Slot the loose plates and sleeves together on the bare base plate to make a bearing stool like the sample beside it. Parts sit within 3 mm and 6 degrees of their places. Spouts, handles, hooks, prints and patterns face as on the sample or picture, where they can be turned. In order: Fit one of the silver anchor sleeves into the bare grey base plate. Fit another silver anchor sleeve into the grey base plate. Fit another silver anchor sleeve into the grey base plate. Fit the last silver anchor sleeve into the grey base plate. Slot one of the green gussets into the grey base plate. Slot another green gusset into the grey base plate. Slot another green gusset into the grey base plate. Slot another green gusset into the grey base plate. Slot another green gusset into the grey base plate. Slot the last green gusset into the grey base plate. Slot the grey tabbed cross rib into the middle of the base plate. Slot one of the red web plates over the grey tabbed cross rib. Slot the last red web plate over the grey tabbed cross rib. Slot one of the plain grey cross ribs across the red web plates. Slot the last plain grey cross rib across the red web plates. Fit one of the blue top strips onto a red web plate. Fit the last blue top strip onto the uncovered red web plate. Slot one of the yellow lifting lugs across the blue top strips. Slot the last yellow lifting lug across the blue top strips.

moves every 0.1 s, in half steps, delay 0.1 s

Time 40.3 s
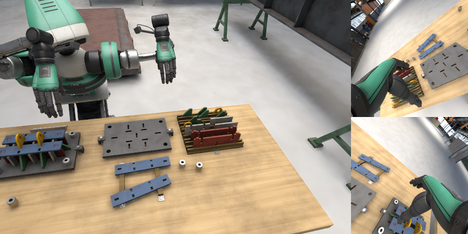C543 R404625395501600501524500403096t515488623i521606624m504606625r487607622l472604602e317605420 L492629454500600501476499597096t515512623i521394624m504394625r487393622l472396602e495643533

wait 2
Ri501500500r500489501l500498501
Ri502500500m501500500r500458494l502476507
Ri502500500m502500500r502437467l506446496
Rm502500500r503451448l507440468
Rl505463455
Rl501490465
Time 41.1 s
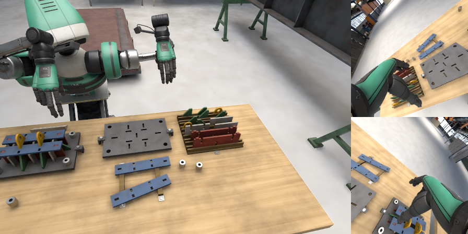C543 R404625395501600501524500403096t515488623i523605624m506606625r489543590l477549597e317605420 L492629454500600501476499597096t515512623i521394624m504394625r487393622l472396602e495643533

Rl500500486
Rr500500495l500501494
hold
R504502502502500498500
R510506503507498492500
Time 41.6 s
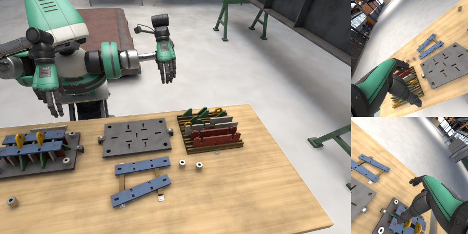C543 R404625395501600501524500403096t515488623i523606624m506606625r490540567l479539560e317605420 L492629454500600501476499597096t515512623i521394624m504394625r487393622l472396602e495643533

R516510505511496489500e494508496
R522512508515494483500e492508495
R529514512519494479500e492512493
R535516516524494474500e491516491
R541514519528496468500e491520489
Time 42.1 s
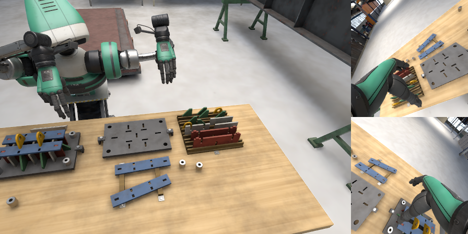C543 R410628397513598513528509405096t515488623i523606624m506606625r490540566l479539560e315608418 L492629454500600501476499597096t515512623i521394624m504394625r487393622l472396602e495643533

R545512523533496462500e485528487
R548504523539496457500e485528487
R548496525545498453500e485530487
R548484523550502449500e481530489
R547474519556506444500e479538487
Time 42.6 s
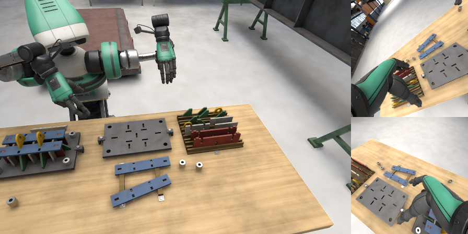C543 R423628405544578544537528412096t515488623i523606624m506606625r490540566l479539560e312615415 L492629454500600501476499597096t515512623i521394624m504394625r487393622l472396602e495643533

R543458511562510440500e475540488
R536446497568514439500e477542488
R528434478573518435500e479544489
R513426455577524433500e472544492
R497426428583530434500e468550494
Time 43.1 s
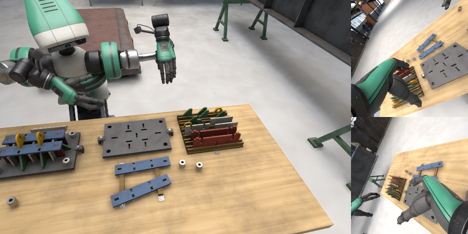C543 R434615406574522564548550428096t515488623i523606624m506606625r490540566l479539560e308623413 L492629454500600501476499597096t515512623i521394624m504394625r487393622l472396602e495643533

R479426400587536432500e468552496
R459444373591540432500e470556496
R438460347593544432500e470550500
R416486328597550433500e472546502
R396514316597556435500e474542504
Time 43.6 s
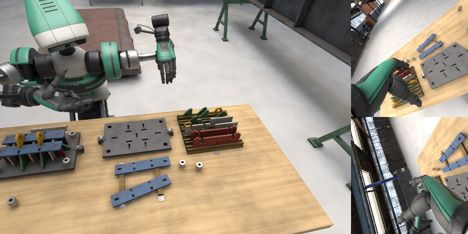C543 R427597378576440522563563455096t515488623i523606624m506606625r490540566l479539560e301635411 L492629454500600501476499597096t515512623i521394624m504394625r487393622l472396602e495643533

R386544322594558440500e478534504
R389568340588558452500e486522503
R407576373578552467500e494508502
R434570409567544483500e506494498
R462558441559534494500e514482497 L500498502
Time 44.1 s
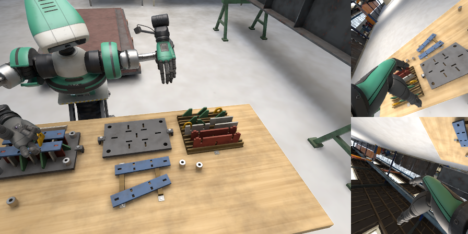C543 R400607333533429438574561470096t515488623i523606624m506606625r490540566l479539560e296642412 L492629454500600501476499597096t515512623i521394624m504394625r487393622l472396602e495643533

R482550465552524502500e518474495
R493542479550516507500e520468495
R495544486550512507500
R491544489554512504500
R479550489560514498500
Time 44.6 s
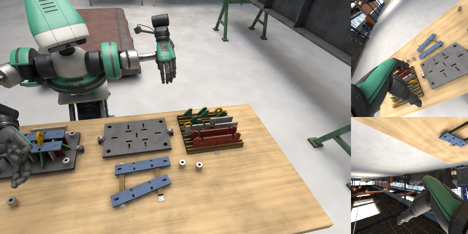C543 R394622322518465408567573486096t515488623i523606624m506606625r490540566l479539560e300636411 L492629454500600501476499597096t515512623i521394624m504394625r487393622l472396602e495643533

R467556490567520493500e518472501
R451562489573526483500e516474501
R438564492578536475500e516476501
R428564497580544467500e510488501
R427560505581548463500e508492501
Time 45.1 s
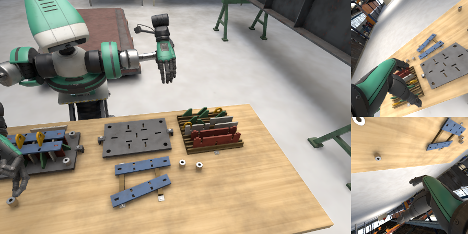C543 R383639319499522402574566514096t515488623i523606624m506606625r490540566l479539560e304630411 L492629454500600501476499597096t515512623i521394624m504394625r487393622l472396602e495643533

R431550513581550462500e510490501
R438536522577550461500e510488501
R448524530571548465500e508494501
R458514533564544466500e506494500
R468506532558538470500e506494502
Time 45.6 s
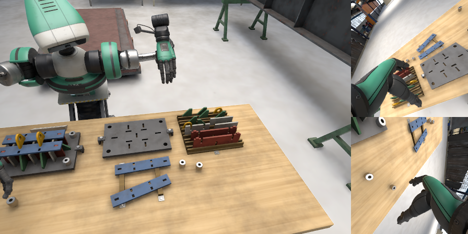C543 R366652325482580443595528510096t515488623i523606624m506606625r490540566l479539560e306628411 L492629454500600501476499597096t515512623i521394624m504394625r487393622l472396602e495643533

R474496528552532474500e510492501
R480494527544526477500e506498500
R484490523537522481500e508498499
R489488519529516484500e502496502
R491488515523512488500
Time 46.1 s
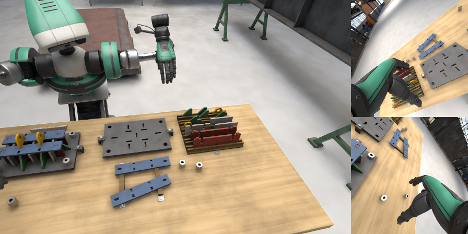C543 R361652333493599487599506491096t515488623i523606624m506606625r490540566l479539560e307627412 L492629454500600501476499597096t515512623i521394624m504394625r487393622l472396602e495643533

R493490512517508491500
R495494508510506495500
hold
hold
hold
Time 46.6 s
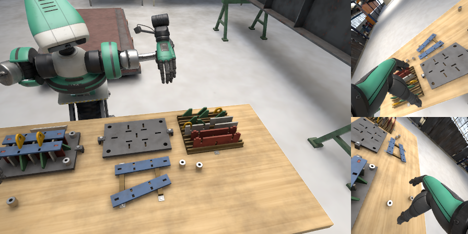C543 R359650337500600500599500484096t515488623i523606624m506606625r490540566l479539560e308626412 L492629454500600501476499597096t515512623i521394624m504394625r487393622l472396602e495643533

R500518500t500505501i500492501m500495500
R500538500t500510501i500486501m500489500
R498566500t500511501i500486501m500488500
R500584500t500513500i501489500m500488500
R500600500t500512500i500489500m500488500
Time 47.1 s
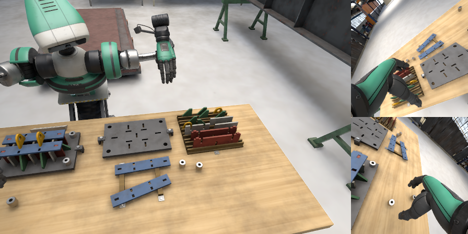C543 R359660336500600500599500484079t515499624i523591626m506595625r490540566l479539560e304630411 L492629455500600501476499597096t515512623i521394624m504394625r487393622l472396602e495643533

R500604500t500512500i500490500m500488500e474542502
R498598502t500513500i500490500m500488500
R500588502i500495500m500495500
R500566500500500498500t500503500i500496500m500495500
R500542500t500502500m500496500
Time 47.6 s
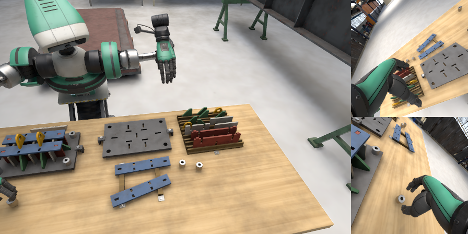C543 R359684337500600500599500484046t515517624i524577626m506579625r490540566l479539560e298641412 L492629455500600501476499597096t515512623i521394624m504394625r487393622l472396602e495643533

R498518500t500505499i500495499m500496499r500500499l500500499
R500506502t500501500i500499500m500499500r500501500l501500500
Rt499500500i500501500
Rt500499500
hold
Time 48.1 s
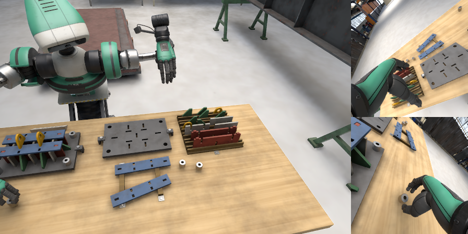C543 R359688337500600500599500484042t515518624i524575625m506576625r490541566l479539560e298644412 L492629455500600501476499597096t515512623i521394624m504394625r487393622l472396602e495643533

hold
R502512500502500500500
R506524500
R506532500
R502528500
R498518502
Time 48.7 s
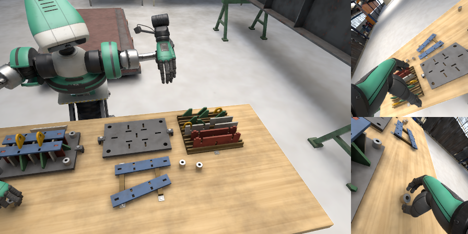C543 R360692337500600501599500484042t515518624i524575625m506576625r490541566l479539560e299646411 L492629454500600501476499597096t515512623i521394624m504394625r487393622l472396602e495643533

hold
hold
hold
R502502500t500502500i500497500m500497500
Rt500504500i500495500m500495500
R500502500t500504500i500495500m500495500
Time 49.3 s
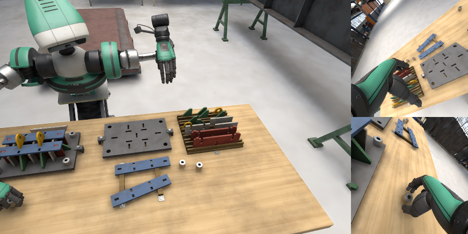C543 R360694337500600501599500484039t515519624i524574625m506574625r490541566l479539560e299647411 L492629454500600501476499597096t515512623i521394624m504394625r487393622l472396602e495643533

Rt500504500i500495500m500495500
Rt500503500i500495500m500495500
Rt500503500i500495500m500495500
Rt500503500i500495500m500495500
Rt500503500i500495500m500495500
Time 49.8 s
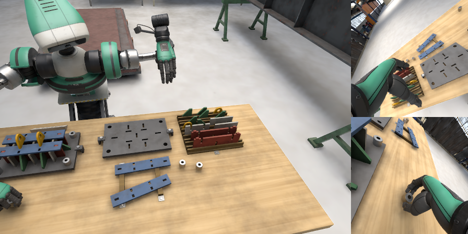C543 R360694337500600501599500484027t515524624i524566625m506567625r490541566l479539560e299647411 L492629454500600501476499597096t515512623i521394624m504394625r487393622l472396602e495643533

Rt500499500i500497500m500495500
R500496500t500501500m500499500
R500486500t500508499i500497499m500498499r500500498l500500499
R500470500t501514497i499495498m500497498r500500497l500500497
R500446500t501514497i499494498m500495497e502472498
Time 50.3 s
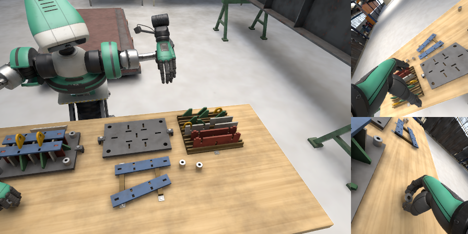C543 R360693337500600501599500484023t515525624i524563626m506563626r490541565l479539559e299646411 L492629454500600501476499597096t515512623i521394624m504394625r487393622l472396602e495643533

R500424500t501514497i499492498m500493497r500500497l501500497e504462498
R502402500r500500497e510456499
R506394506l500500498e512454497
R518396525r500500497l500500498e496456506
R533416550e477464510
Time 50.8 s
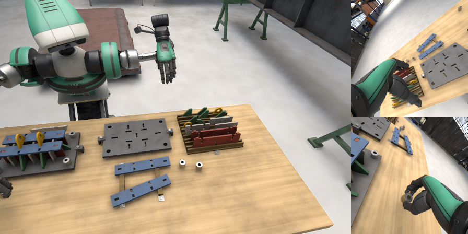C543 R361672337500600501599500484021t515526624i524562626m506563625r491540561l479539555e300636412 L492629454500600501476499597096t515512623i521394624m504394625r487393622l472396602e495643533

R549446574r499500497l500501498e463478513
R560478590e459488515
R565496599
R567498599m500494498r500501498l500501498
R567500599
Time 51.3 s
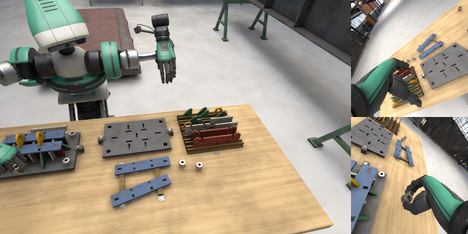C543 R373663355500600501599500484021t515526624i524562626m506563625r490540558l479540553e292632415 L492629454500600501476499597096t515512623i521394624m504394625r487393622l472396602e495643533

R567498599e492488505
R567498599r500502499l500501500e498484504
R567498599e506484500
R567496599e514486497
R567496599e522480496
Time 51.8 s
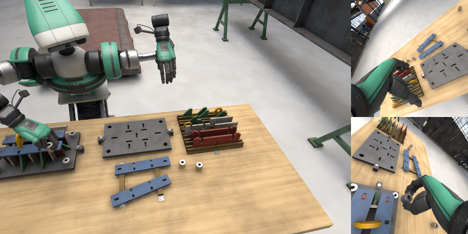C543 R389663380499600501599501484021t515526624i524562626m506563625r490543556l478542551e290630416 L492629454500600501476499597096t515512623i521394624m504394625r487393622l472396602e495643533

R567498599502498498500e530476494
R567500599
R565498599
R565496599
R567498599e560466496
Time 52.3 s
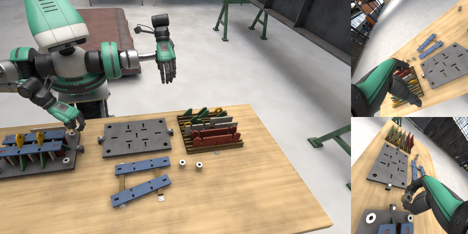C543 R407663407499600502599501484021t515526624i524562626m506563625r490543556l478542551e301623414 L492629454500600501476499597096t515512623i521394624m504394625r487393622l472396602e495643533

R567498599
R565502599
R562514594
R549546574e560490500
R531576546t502514496e546506497
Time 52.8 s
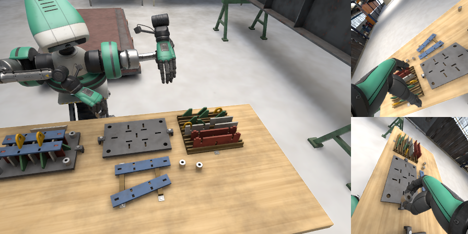C543 R422665429499600501599501484021t515526624i524562626m506563625r490543556l478542551e315617414 L492629455500600501476499597096t515512623i521394624m504394625r487393622l472396602e495643533

R512588523e525522492
R504578506e515524491
R498560502
R500534500
R500516502
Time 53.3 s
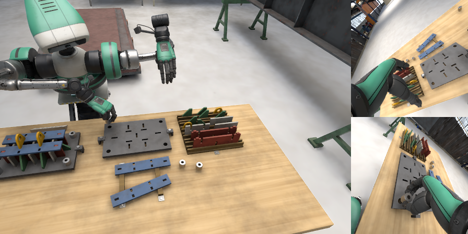C543 R426683435499600502599501484021t516527624i524563626m506563625r490543556l478542551e322620413 L492629454500600501476499597096t515512623i521394624m504394625r487393622l472396602e495643533

R500506500
hold
hold
hold
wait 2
R498500500498500498500
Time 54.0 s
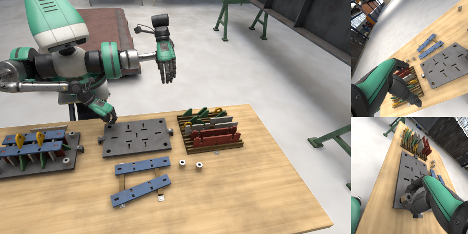C543 R426686435499600501599501484021t516527624i524563626m506563625r490543556l478542551e322622412 L492629455500600501476499597096t515512623i521394624m504394625r487393622l472396602e495643533

R498502498498500496500
R498506498498500494500
R496508498500500494500
R496508498500500494500
hold
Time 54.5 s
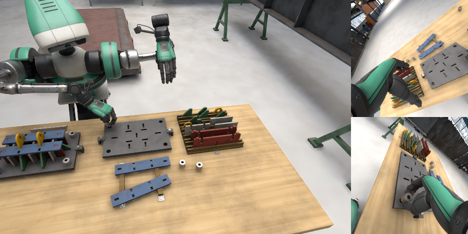C543 R426687435503600501599497484021t516527624i524563626m506563625r490543556l478542551e321623412 L492629454500600501476499597096t515512623i521394624m504394625r487393622l472396602e495643533

R500502500500500498500
hold
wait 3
R498502502t500513496
R498506502
R498510502
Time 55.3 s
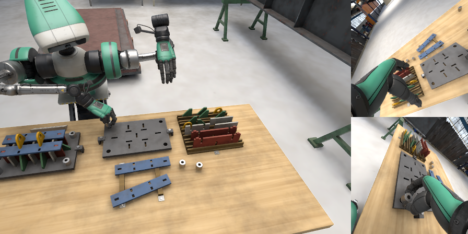C543 R426688435505600501599495484021t516527624i524563626m506563625r490543556l478542551e320624411 L492629454500600501476499597096t515512623i521394624m504394625r487393622l472396602e495643533

R500510502
R500510502498500500500
R500510502
R500510500
R500506500
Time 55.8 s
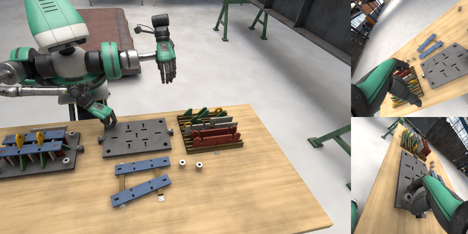C543 R426691435505600500599495484021t516527624i524563626m506563625r490543556l478542551e320625411 L492629454500600501476499597096t515512623i521394624m504394625r487393622l472396602e495643533

hold
hold
R498502500
hold
R496502502500500498500
hold
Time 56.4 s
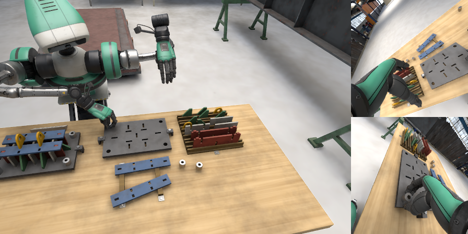C543 R426692435505600500599495484021t516527624i524563626m506563625r490543556l478542551e320626411 L492629455500600501476499597096t515512623i521394624m504394625r487393622l472396602e495643533

hold
R498502500
hold
R500498500
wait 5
Rt500510498i498494498m500495499
R498498500t500503500i499498500m500498500
Rt500499500i500501500m500501500
R498498500t500499500
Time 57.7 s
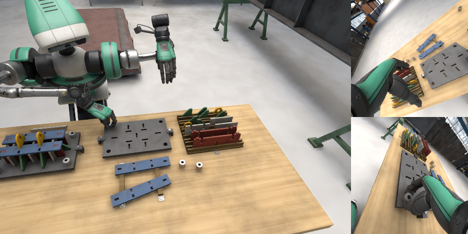C543 R425692435506600500599494484022t516526624i524563626m506563626r490543556l478542551e320626411 L492629455500600501476499597096t515512623i521394624m504394625r487393622l472396602e495643533

Rt500498499i500501499m500502499
Rt500498500i500502500m500502500
Rt500495500i500507500m500507500r500499501l500499501
R500496500t500492501i500512500m500510500r500499502l500500503
R500480500t500495500i499509499r500498506l500499504
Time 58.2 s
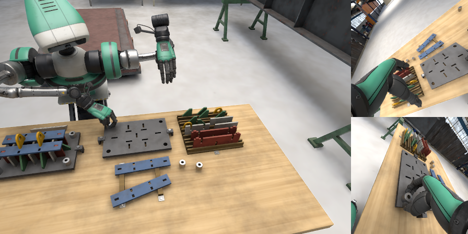C543 R425691435506600500599494484029t516523624i524567626m506568626r490543556l478542551e320626411 L492629454500600501476499597096t515512623i521394624m504394625r487393622l472396602e495643533

R500460500i499504499r500499504l501497504
R500430500m500501500r500498504l501498504
R500408500r500498503l501499504
R500390502r500499503e487456515
R500388502e489454517
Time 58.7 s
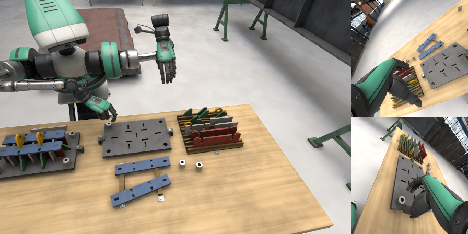C543 R425676435506600500599494484042t515518624i523576625m506576626r490539563l479539558e317619413 L492629454500600501476499597096t515512623i521394624m504394625r487393622l472396602e495643533

R498394500r500501501e491458517
R498412500r500501501
R500444500r500501501
Rr500500501
hold
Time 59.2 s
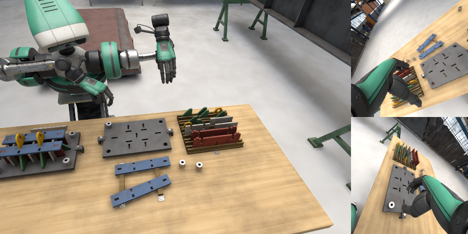C543 R425656435506600500599494484042t515518624i523576625m506576626r490540565l479539559e316612416 L492629455500600501476499597096t515512623i521394624m504394625r487393622l472396602e495643533

hold
B502502499
B509509497
B519520493
B529529489
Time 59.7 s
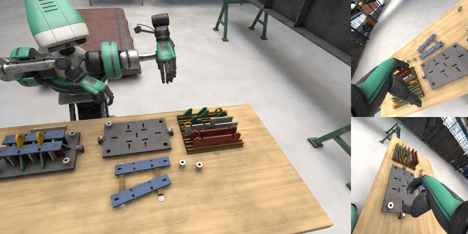C543 R426655434506600500598494484042t515518624i523576625m506576626r490540566l479539559e317612415 L493628453500600501476500597096t515512623i521394624m504394625r487393622l472396602e497643532

B535535487
B537537486
B535536487
B530530488
B522521492
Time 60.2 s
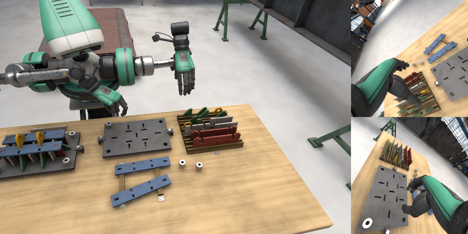C543 R447656417505600500598495479042t515518624i523576625m506576626r490540566l479539559e336612403 L514630432500600501481499598096t515512623i521394624m504394625r487393622l472396602e521643511

B511511495
hold
hold
hold
hold
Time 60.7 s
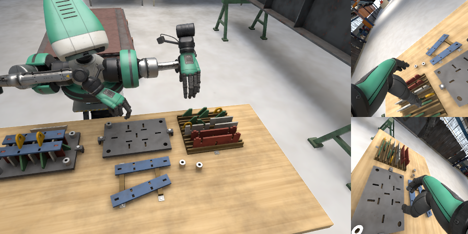C543 R448655415506600499597494478042t515518624i523576625m506576626r490540566l479539559e338612402 L515629430500600501482499598096t515512623i521394624m504394625r487393622l472396602e524643508

hold
hold
hold
hold
R487504485500506500500
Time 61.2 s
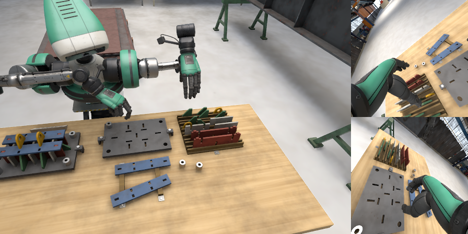C543 R448656414506600500597494478042t515518624i523576625m506576626r490540566l479539559e338612402 L516629430500600501482499598096t515512623i521394624m504394625r487393622l472396602e524643508

R475510462500512500500
R458516435502520500500
R446518416502524502500
R436520405502528502500e445516506
R435522403500530502500e445512510
